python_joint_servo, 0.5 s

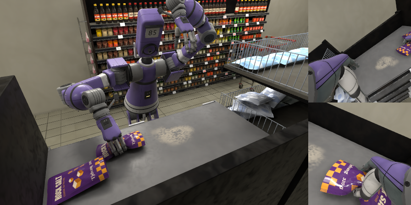R joints 102 71 -69 98 82 -64 31, 542 -321 17, 5 22 -97, 100 1 6, 25, tips 16 25 123, 21 66 125, 5 64 124, -13 68 123. L joints 158 29 -73 93 104 -112 69, 349 67 319, 0 0 -100, -100 0 0, 96, tips 15 12 123, 21 -106 124, 4 -106 125, -13 -107 122. Torso joints 491. Camera 1065 -404 516, -79 35 -50, 42 91 -2
right.servo_j([1.783, 1.242, -1.208, 1.716, 1.436, -1.123, 0.538])
right.gripper.move(0.025)
right.move_thumb(0.016, 0.025, 0.123)
right.move_index(0.021, 0.066, 0.125)
right.move_middle(0.005, 0.064, 0.124)
right.move_ring(-0.013, 0.068, 0.123)
left.servo_j([2.761, 0.503, -1.277, 1.626, 1.817, -1.957, 1.202])
left.gripper.move(0.096)
left.move_thumb(0.015, 0.012, 0.123)
left.move_index(0.021, -0.106, 0.124)
left.move_middle(0.004, -0.106, 0.125)
left.move_ring(-0.013, -0.107, 0.122)
torso.move(0.491)

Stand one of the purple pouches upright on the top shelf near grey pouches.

right.servo_j([1.874, 1.213, -1.213, 1.834, 1.318, -1.124, 0.427])
right.gripper.move(0.021)
right.move_thumb(0.016, 0.023, 0.124)
right.move_index(0.020, 0.060, 0.125)
right.move_middle(0.005, 0.063, 0.125)
right.move_ring(-0.013, 0.063, 0.121)
left.servo_j([2.757, 0.505, -1.278, 1.630, 1.817, -1.954, 1.203])
torso.move(0.492)
